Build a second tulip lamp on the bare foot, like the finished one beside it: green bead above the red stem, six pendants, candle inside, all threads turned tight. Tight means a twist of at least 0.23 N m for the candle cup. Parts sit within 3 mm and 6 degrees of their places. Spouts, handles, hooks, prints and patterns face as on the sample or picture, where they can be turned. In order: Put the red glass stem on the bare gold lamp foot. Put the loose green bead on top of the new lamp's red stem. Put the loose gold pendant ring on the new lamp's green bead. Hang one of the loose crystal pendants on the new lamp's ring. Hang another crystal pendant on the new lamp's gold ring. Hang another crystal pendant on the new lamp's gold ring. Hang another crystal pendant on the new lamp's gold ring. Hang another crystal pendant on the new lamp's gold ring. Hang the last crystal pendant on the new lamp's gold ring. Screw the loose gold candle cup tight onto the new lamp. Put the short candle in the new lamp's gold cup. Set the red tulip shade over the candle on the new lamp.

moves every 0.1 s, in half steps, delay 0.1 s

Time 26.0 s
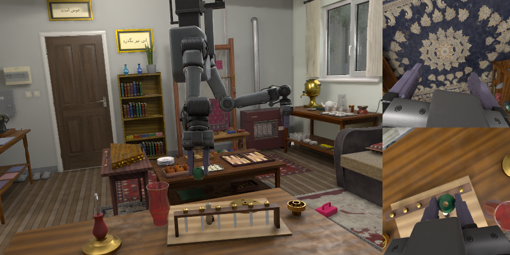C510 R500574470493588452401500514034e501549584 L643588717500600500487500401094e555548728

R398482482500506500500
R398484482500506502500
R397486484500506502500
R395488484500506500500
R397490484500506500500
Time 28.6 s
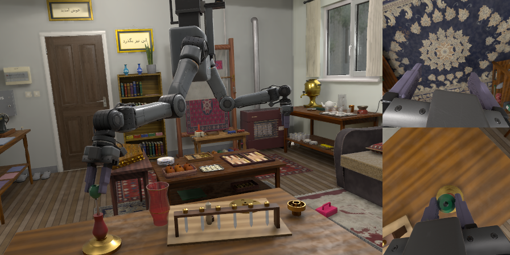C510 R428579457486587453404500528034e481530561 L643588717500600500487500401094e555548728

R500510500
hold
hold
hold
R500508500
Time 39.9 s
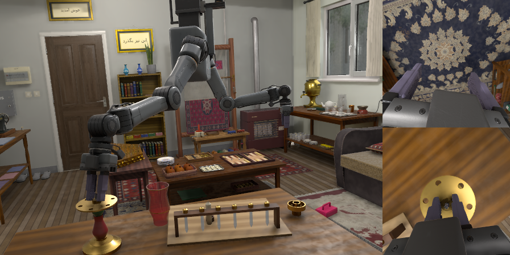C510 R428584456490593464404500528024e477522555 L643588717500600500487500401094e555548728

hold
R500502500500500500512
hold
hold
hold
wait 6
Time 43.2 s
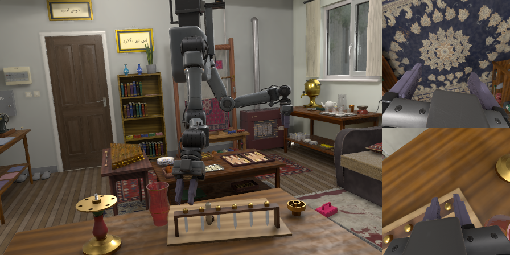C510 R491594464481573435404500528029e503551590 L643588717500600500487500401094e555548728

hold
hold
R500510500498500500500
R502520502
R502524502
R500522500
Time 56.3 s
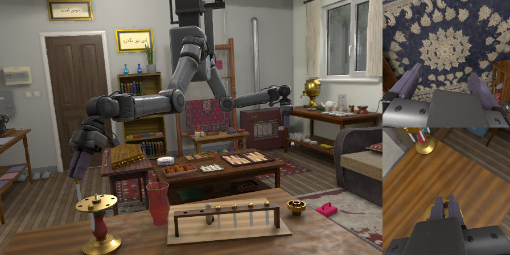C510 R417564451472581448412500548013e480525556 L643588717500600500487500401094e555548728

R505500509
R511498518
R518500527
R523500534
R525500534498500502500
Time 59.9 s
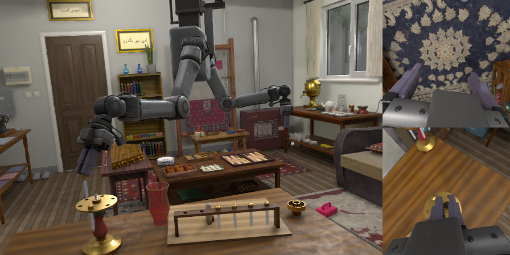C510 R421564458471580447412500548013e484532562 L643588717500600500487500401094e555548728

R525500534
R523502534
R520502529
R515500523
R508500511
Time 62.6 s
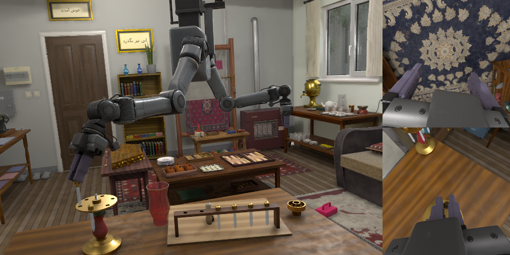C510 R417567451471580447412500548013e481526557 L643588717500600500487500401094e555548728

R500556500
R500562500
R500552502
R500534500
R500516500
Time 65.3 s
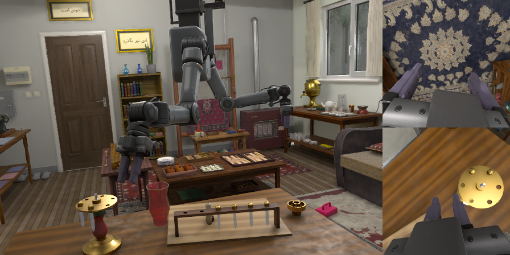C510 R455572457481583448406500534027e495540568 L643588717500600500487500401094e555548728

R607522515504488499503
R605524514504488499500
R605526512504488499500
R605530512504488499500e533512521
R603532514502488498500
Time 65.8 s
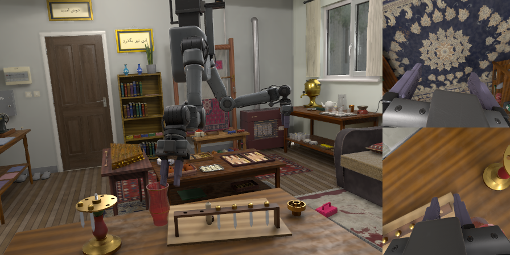C510 R484579461487585449403499524030e503545576 L643588717500600500487500401094e555548728

R605536514504488499500
R601540514504490499500
R589544512504490499500
R575544510504490499500
R547538507
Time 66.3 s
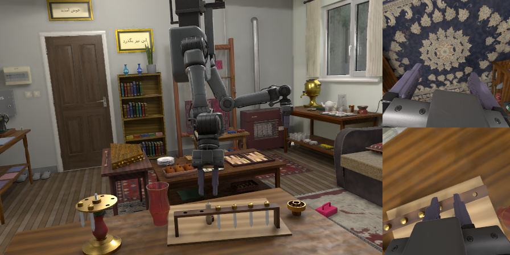C510 R511589465493587451401499513030e510548581 L643588717500600500487500401094e555548728

R522528503500496500500
R506516501
hold
R500500500
hold
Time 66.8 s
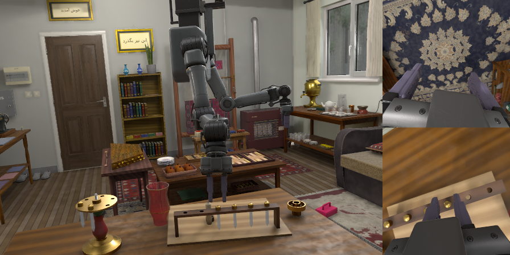C510 R516594465494587452401499511030e513548582 L643588717500600500487500401094e555548728

R500502500
R500510500
R500518500500500498500
R500524502
R500522500
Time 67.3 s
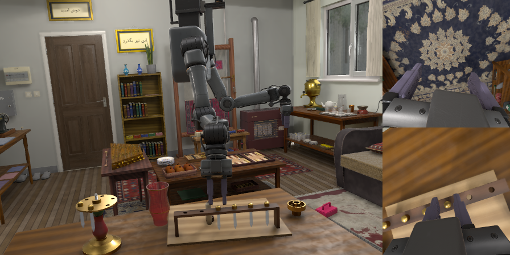C510 R516597466495588452401500511030e514548582 L643588717500600500487500401094e555548728

R500514500
hold
hold
R500498500500500500470
hold
R500500500
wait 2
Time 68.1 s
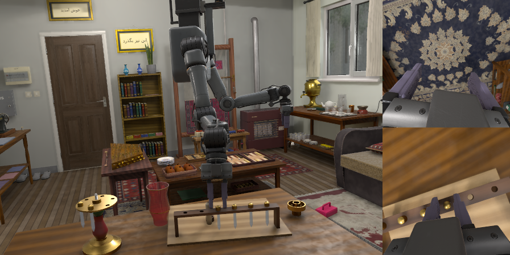C510 R516600466495588452401500511030e514548582 L643588717500600500487500401094e555548728

hold
hold
hold
R500488500
R500470500
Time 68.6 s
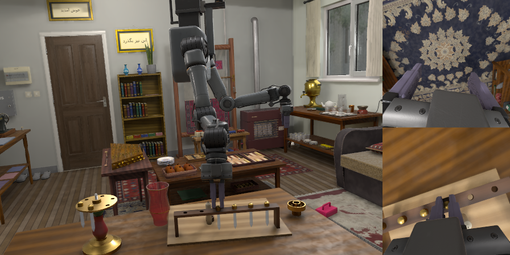C510 R516600466495588452401500511013e514548582 L643588717500600500487500401094e555548728

R500446500
R498424500
R490416496
R477418494500502500500
R449428490500504500500
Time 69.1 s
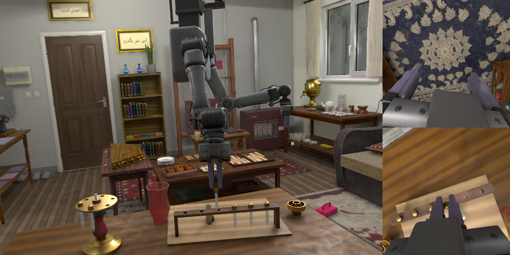C510 R515582465495587452401500511013e511548581 L643588717500600500487500401094e555548728

R423440486
R408452481500504500500
R404460481500504500500
R402468481500504500500
R400472480500504502500
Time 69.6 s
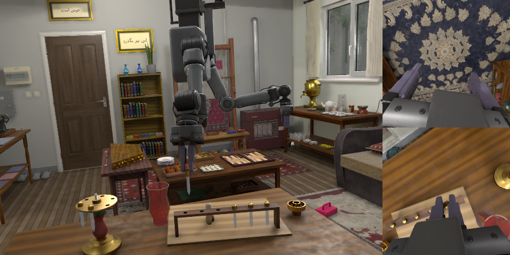C510 R492567461494587452401501514013e506544574 L643588717500600500487500401094e555548728

R398476482500504502500
R398478482500506500500
R398482482
R398486480500504502500
R396490480500504502500
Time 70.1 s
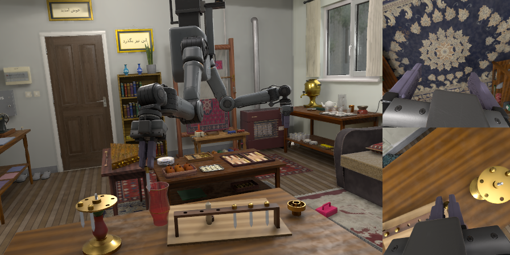C510 R464561455492588452402501518013e499538564 L643588717500600500487500401094e555548728

R398494480500504500500
R405504483500504500500
R419514485500504502500
R451520492
R478522497
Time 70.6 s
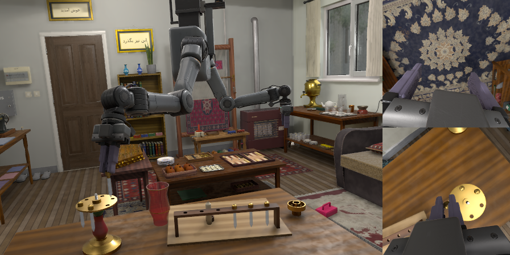C510 R439562450490588453402500521013e489527555 L642588717500600500487500401094e555548728

R494516499500502500500
hold
hold
R502510500
R502524500
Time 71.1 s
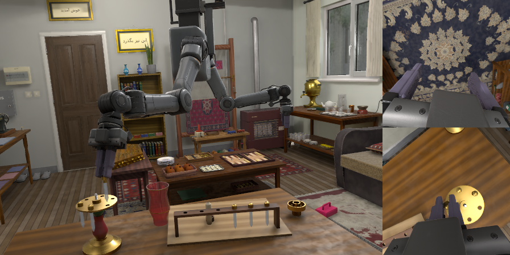C510 R438565450489587453403500522013e487526554 L643588717500600500487500401094e555548728

R500536500
R500544500
R500554500
R500562502
R498552502
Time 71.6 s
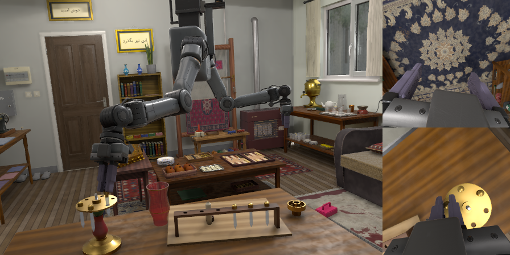C510 R438577450489588453402500522013e487526555 L643588717500600500487500401094e555548728

R498536500
R500516498
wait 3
R500500500500500500514
hold
hold
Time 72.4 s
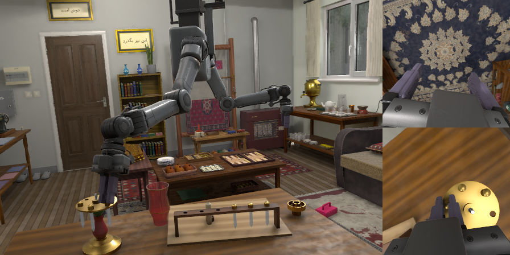C510 R438584450489588453403500522013e487526555 L643588717500600500487500401094e555548728

hold
hold
hold
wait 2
R502488500
R508476501
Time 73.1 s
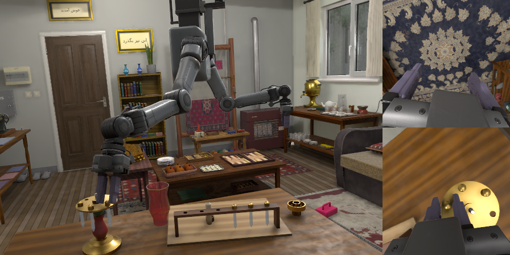C510 R438584450489588453403500522027e487526555 L643588717500600500487500401094e555548728

R534474505502500500500
R563480512
R589488516504500499500
R604498518504498499500
R611502517504498499500
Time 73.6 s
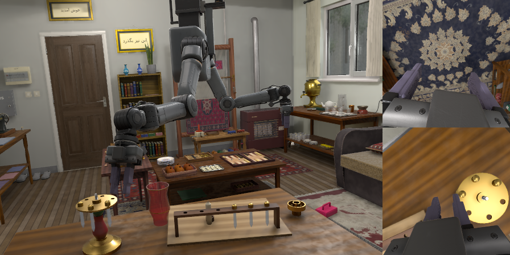C510 R450578452489588455403500522027e494532559 L643588717500600500487500401094e555548728

R611506517
R609510517504500499500
R608512519504498499500
R607514517504498499500
R607518517504498499503
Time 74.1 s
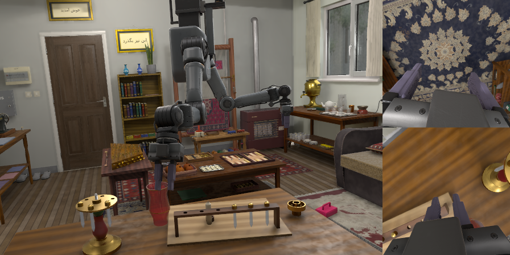C510 R481580458490590457402500521027e504541568 L643588717500600500487500401094e555548728

R607518517504500499500
R606520519504500499500
R606524519504498499500
R604528518504498499500
R597532517
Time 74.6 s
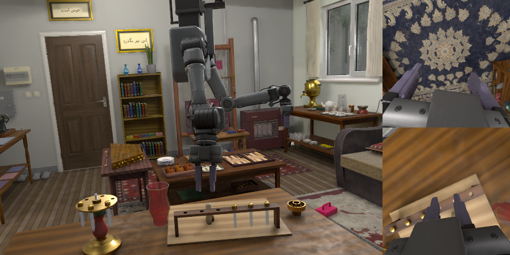C510 R510585463491592461402499520030e510544573 L643588717500600500487500401094e555548728

R581536515502500498500
R551534508
R524528504502498498500
R506516501
hold
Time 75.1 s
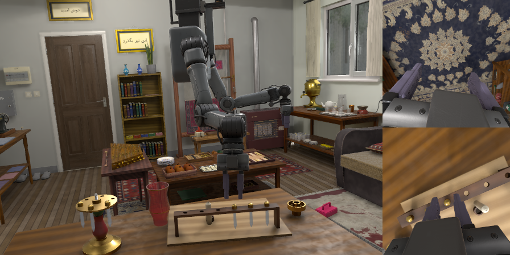C510 R528594466492593463402500520030e517544574 L643588717500600500487500401094e555548728

hold
R500500500
R500502500
R500510500
R500520500
R500524500
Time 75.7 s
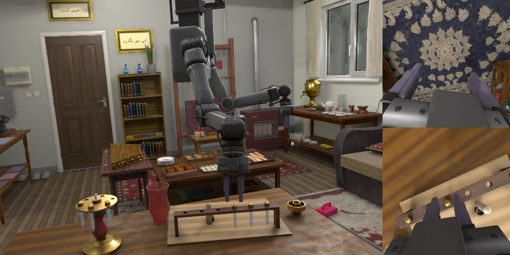C510 R528596466493593463402500520030e517544574 L643588717500600500487500401094e555548728

R502522500
R502514500
R500504500
hold
R500498500500502500470
hold
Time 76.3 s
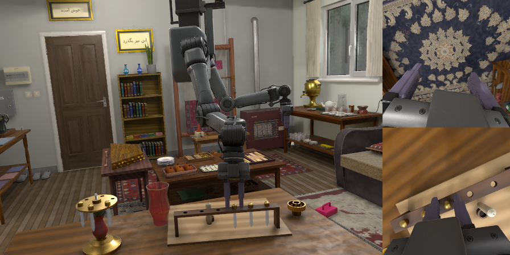C510 R529600466493593463402500519030e518544574 L643588717500600500487500401094e555548728

R500500500500500500500
hold
hold
hold
hold
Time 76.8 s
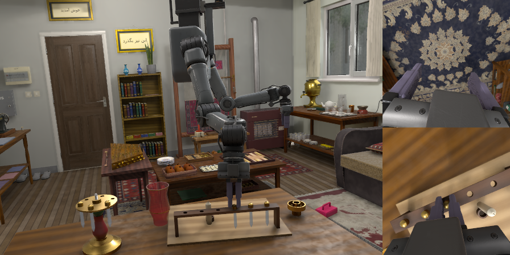C510 R529600467493593463402500520013e518544574 L643588717500600500487500401094e555548728

hold
R500486500
R500468500
R498442498
R496418499
R484406499
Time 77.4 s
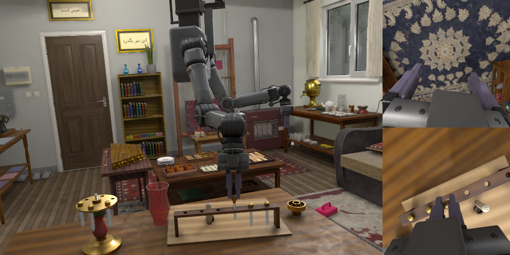C510 R528591467493593463402500520013e516544574 L643588717500600500487500401094e555548728

R468408499500502500500
R440424497500504500500
R415438497502504500500
R401452499502504500500
R395462498500504500500
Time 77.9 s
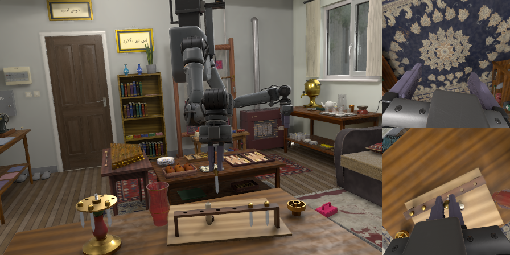C510 R513569466492593464403500522013e506542570 L643588717500600500487500401094e555548728

R393470497500504502500
R393474497500504502500
R391480497500506500500
R391484497500506500500
R391486497
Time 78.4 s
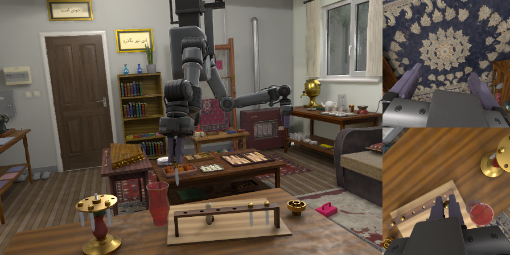C510 R483562465491593464404501527013e498540568 L643588717500600500487500401094e555548728

R389486497500504502500
R389490497
R389492497500504500500
R391496499500506500500
R391498499500506502500
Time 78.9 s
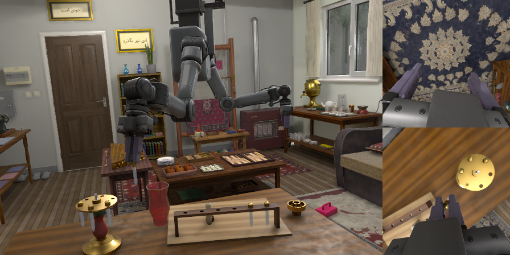C510 R453559464490593464405501530013e491535563 L643588717500600500487500401094e555548728

R389502497500504502500
R391506497500504500500
R399512498500504500500
R413518499500504502500
R445522500
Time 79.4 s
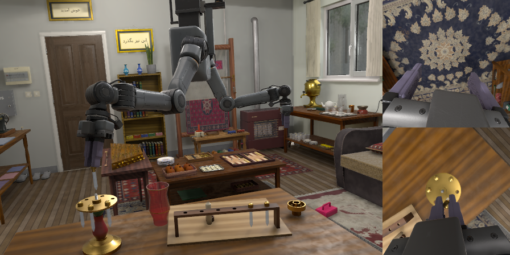C510 R424561463488593465406501533013e481525556 L642588717500600500487500401094e555548728

R476522500
R492516501
hold
hold
hold
R500510500
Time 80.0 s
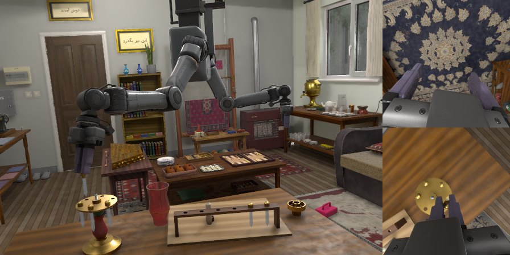C510 R418565463487593465406500534013e478522555 L643588717500600500487500401094e555548728

R500524500
R500536500
R500544500498502500500e509502497
R500554500
R502562500
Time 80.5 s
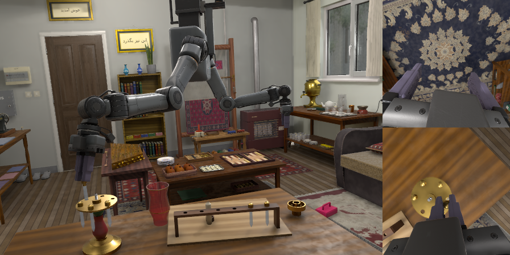C510 R418572463487593465406500535013e479522555 L642588717500600500487500401094e555548728

R500554500
R500536500
R500516500
hold
hold
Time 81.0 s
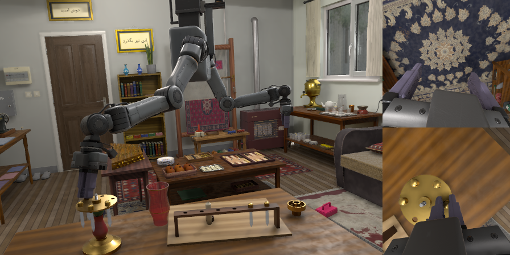C510 R418584463487593464406500535013e478522554 L643588717500600500487500401094e555548728

R500500500
R500500500500500500514
hold
hold
hold
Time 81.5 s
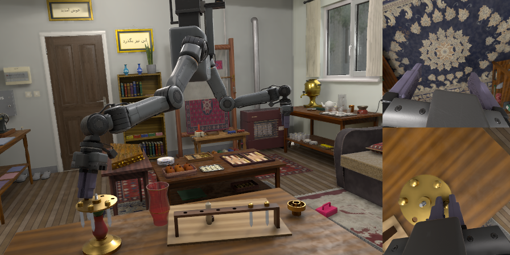C510 R418584463487592464406500535013e478522554 L643588717500600500487500401094e555548728

hold
hold
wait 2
R500488500
R506474501500498500500
R530466501
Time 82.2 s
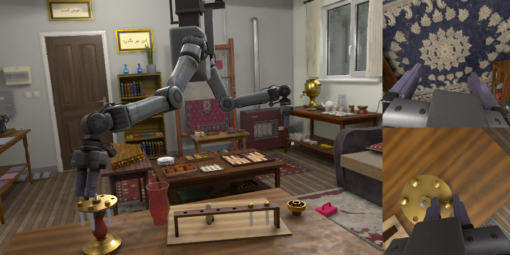C510 R418582463487593464406500535027e479522555 L643588717500600500487500401094e555548728

R561466501502496500500
R587474501502494500500
R599484501500494500500
R607494503500494500500
R607500501500494500500
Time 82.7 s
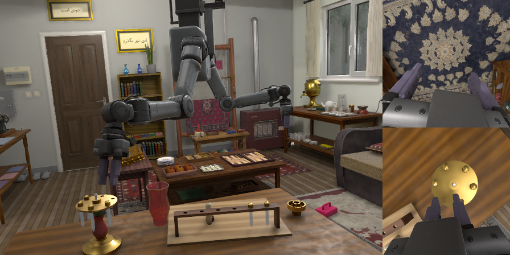C510 R439575464488593464405500531027e489532560 L643588717500600500487500401094e555548728

R607504501500494498500
R605504502500494498500
R605508502500494500500
R605510502500494500500
R607512503500494498500
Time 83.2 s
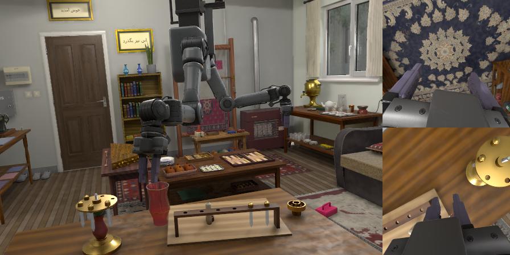C510 R469576464490593464403499525027e499540568 L643588717500600500487500401094e555548728

R605514502500494498500
R605514502500494500500
R605516502500494500500
R603518500
R605520502500494498500
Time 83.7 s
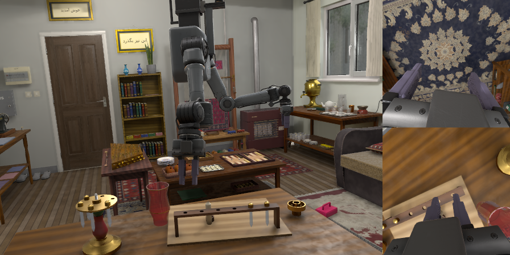C510 R498580465492593463402500520027e507544573 L643588717500600500487500401094e555548728

R605520502500494500500
R603522502500494500500e539496498
R601524502500494500500
R601528502500494498500
R593532502500494498500
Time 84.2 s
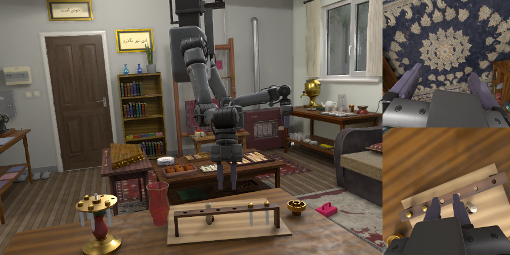C510 R527587466494593463401500515027e516543573 L643588717500600500487500401094e555548728

R579534502500496500500
R548530502
R522524501500498500500
R506514501
hold
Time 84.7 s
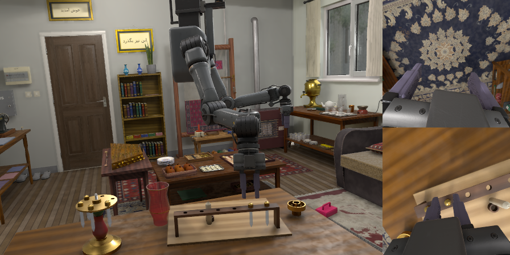C510 R541594467495593463401500512027e524542573 L643588717500600500487500401094e555548728

hold
R500500500
hold
hold
R498500500
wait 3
R500510500
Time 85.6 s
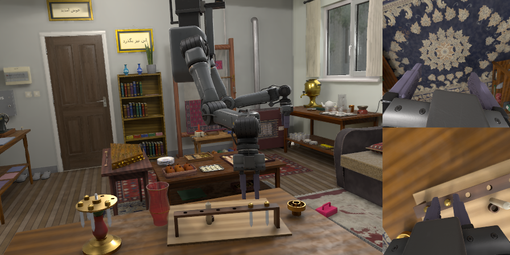C510 R541595467495593463401500512027e525542573 L643588717500600500487500401094e555548728

R500522500
R500526502
R500522500
R500514500
hold
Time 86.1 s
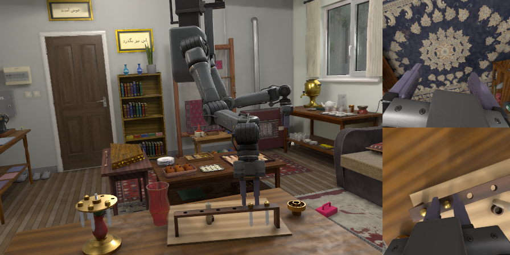C510 R541600467495593463401500512027e526542573 L643588717500600500487500401094e555548728

R500500500
R500500500500500500473
hold
hold
hold
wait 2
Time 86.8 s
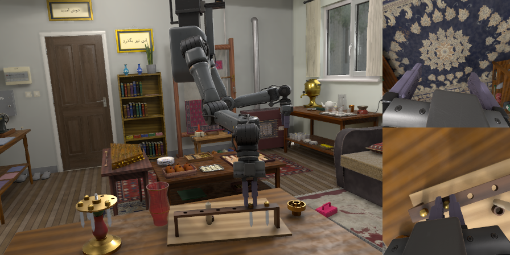C510 R541600467495593463401500512014e526542573 L643588717500600500487500401094e555548728

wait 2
R500486500
R500470500
R500446498
R498424498
R488412498500504500500
